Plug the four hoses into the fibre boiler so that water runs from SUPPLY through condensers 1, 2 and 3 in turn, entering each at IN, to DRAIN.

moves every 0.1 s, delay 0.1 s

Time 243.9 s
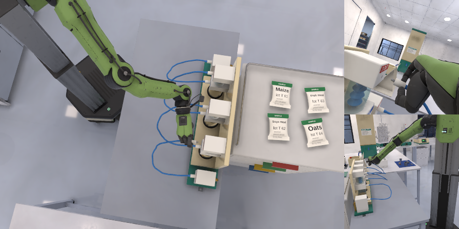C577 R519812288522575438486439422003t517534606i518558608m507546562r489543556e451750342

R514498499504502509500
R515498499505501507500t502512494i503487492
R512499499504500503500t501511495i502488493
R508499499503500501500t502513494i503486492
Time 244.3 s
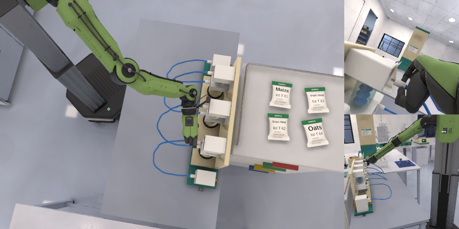C577 R524812288514580442490443419003t518534606i518558608m507546562r489543556e455752347

R506499499503500500500t501511495i502488493
Rt502513494i503486492
Rt502515492i503484489
R504500501t503517491i504482488
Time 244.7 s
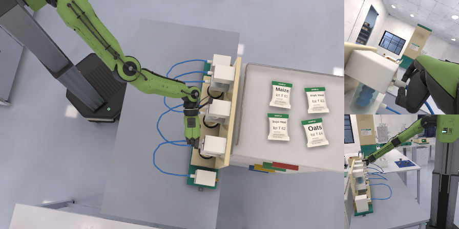C577 R525812287513582444490445417003t517534606i518558609m507546562r489543556e458752349

Rt503519489i504480486
Rt504521488i504478484
R504499502t504522487i505478483
hold
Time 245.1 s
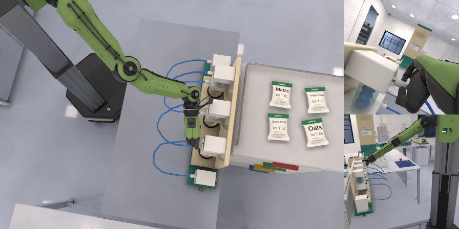C577 R525812287513582444490445417002t517535605i518558608m507546562r489543556e458752349

Rt504521488
hold
hold
R505500502502503497500
R506501503504506495500
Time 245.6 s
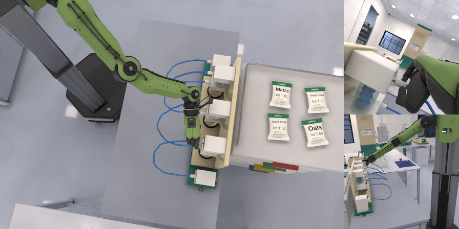C577 R526812287513582445489446417002t516535605i518558608m507546562r489543556e458752349

R508500503504504497500
R508500502503501499500
R508500501
hold
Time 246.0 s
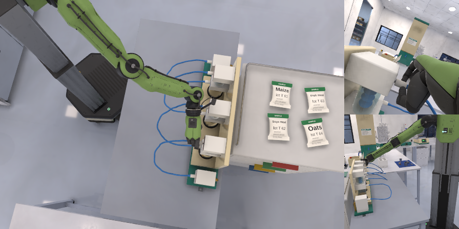C577 R526812287513584448482450415002t515535605i518558608m507546562r489543556e461752352

hold
hold
hold
hold
R509499503503502499500
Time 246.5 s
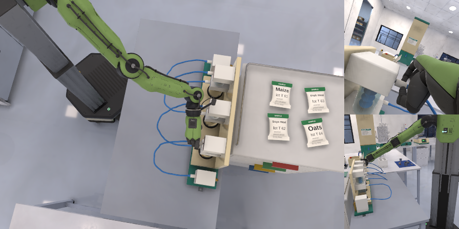C577 R526812287514584448482450415002t515535605i518559608m507546562r489543556e461752352

R510499503505504499500
R511499503505503499500
R510500502503501500500
hold
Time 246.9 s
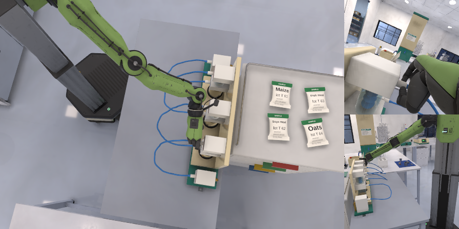C577 R528812287512587451477455414002t515535605i518559608m507546562r489543556e464752356

hold
hold
hold
R505499502499499500500
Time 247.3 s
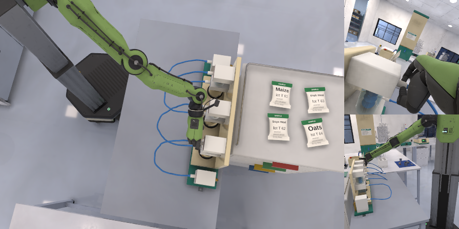C577 R528812287512587452477456413002t515535605i518559608m507546562r489543556e465752356

R502499502497499501500
R499500502496499501500
R497500502496500501500
R497499502
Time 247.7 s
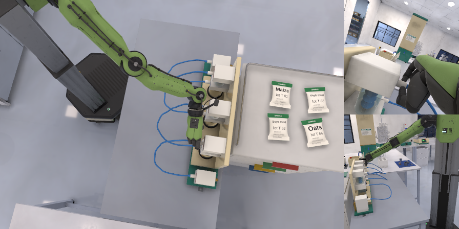C577 R527812287512585449478452415002t516535605i518559608m507546562r489543556e463752354

hold
R498499502499500500500
R498499501
R498500501
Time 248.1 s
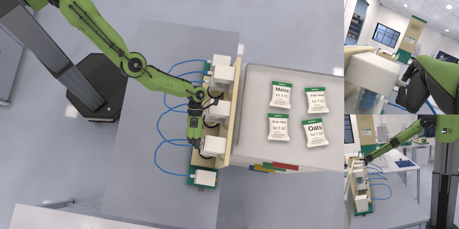C577 R527812288512584448478451416002t517535605i518558608m507546562r489543556e462752354

Rt502517491i504482489
Rt500506497i501493497
R498499501t500499500i500501500
Rt500498500i500502499
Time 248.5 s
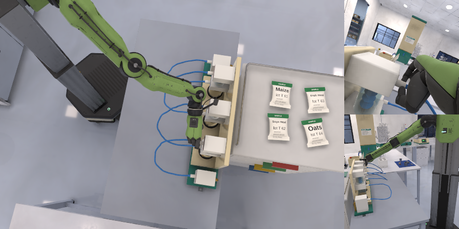C577 R527812288512584448478451416003t517535605i518559609m507546562r489543556e462752354

R498500501t500497500i500502499
Rt500496501i500503499
Rt499492500i499508499m500499505r500498504
R500500500t500494500i499507499m500499506r500499505
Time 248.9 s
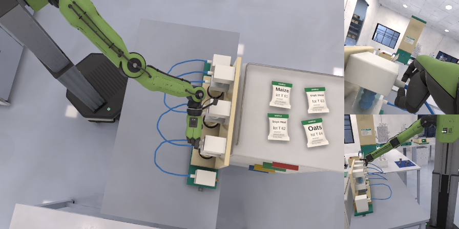C577 R526812288512584447478450416008t517531606i518562608m507546562r489543556e462752353

Rt500497500i499504500m500498508r500500506
Rm500499507r501499506
R500498501499500500500i500499500
R499491504496500500500m500500503r500499503
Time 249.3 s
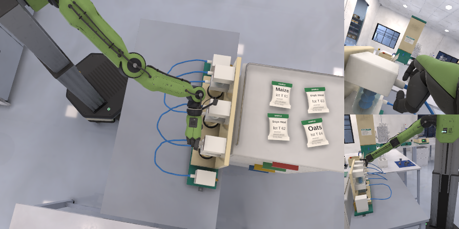C577 R526812288512584447478450416015t517526606i517568608m507543571r490542562e462752353

R498483507492499501500
R497476507490498500500r500500501
R497472506488496499500
R498469505487494500500
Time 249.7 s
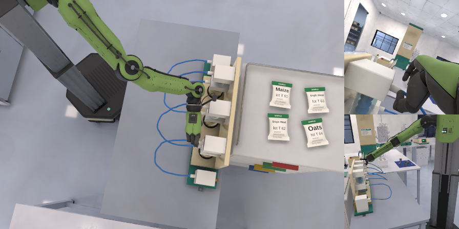C577 R526806290512579439479442421015t517526606i517568608m507543574r490541565e459750349

R496470504486492501500
R485484501487492506500
R472500497488494511500
R461510490490497514500
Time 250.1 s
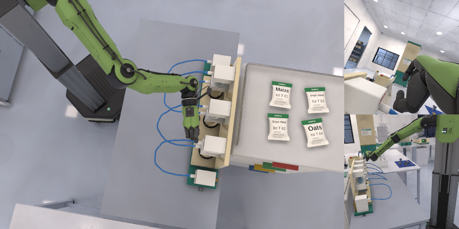C577 R523795291518566427490427432015t517526606i517568608m507543574r490541566e455743340

R455514486492500516500
R453514484492501517500
R452511483492501517500
R452508483492502516500
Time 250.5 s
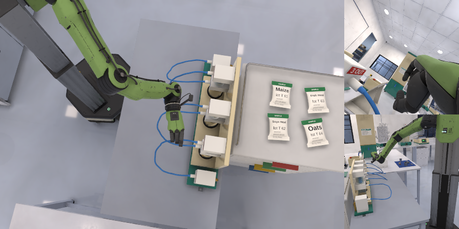C577 R504799285505558419509418443015t517526606i517568608m507543574r490541566e447741334

R451505483493502516500
R451502483493502516500
R454498483493502515500
R471498490496502509500
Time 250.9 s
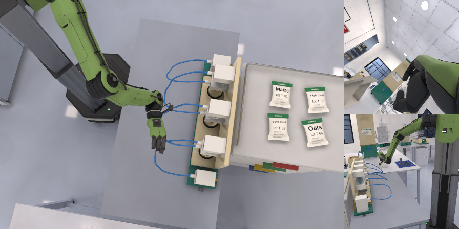C577 R483801277491548413528417452015t517526606i517568608m507543574r490541566e439738329

hold
hold
hold
R500500500500500500500
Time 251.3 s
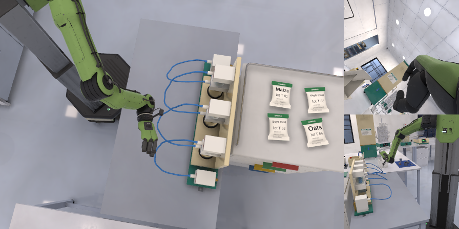C577 R475800275486543411534418454015t517526606i517568608m507543574r490541566e436737328

hold
hold
hold
hold
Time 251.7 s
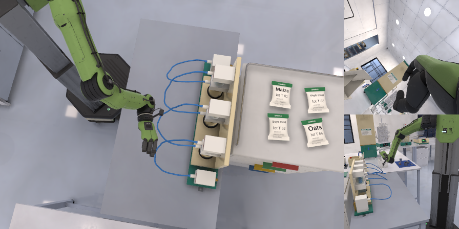C577 R475800275486544411534418454015t517526606i517568608m507543574r490541566e436737328

hold
hold
hold
hold
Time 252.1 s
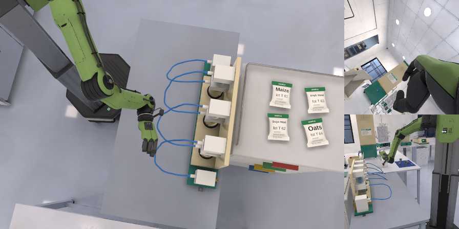C577 R475801275486544411534418454015t517526606i517568608m507543574r490541566e436737328

hold
hold
hold
hold
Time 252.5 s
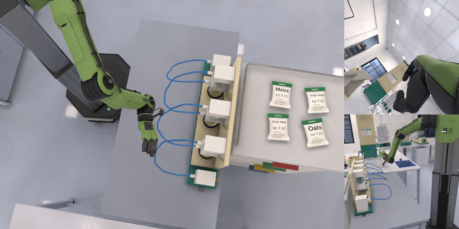C577 R475801275486544411534418454015t517526606i517568608m507543574r490541566e436737328

hold
hold
hold
hold
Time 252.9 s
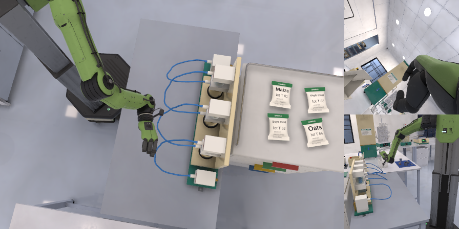C577 R475801275486544411534418454015t517526606i517568608m507543574r490541566e436737328

done
